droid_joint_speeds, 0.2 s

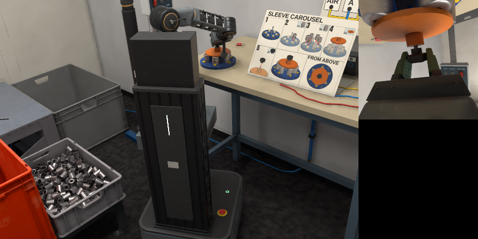R joints 41 -20 134 60 63 79, 377 -80 961, 68 44 -59, -54 84 0, 34. Torso joints 307. Base. Camera -1342 -442 1543, 82 29 -50, 28 -96 -9

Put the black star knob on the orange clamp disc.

[-0.01, -0.04, 0.03, 0.00, -0.05, 0.05, 1.00, 0.000, 0.000, 0.000, 0.00]
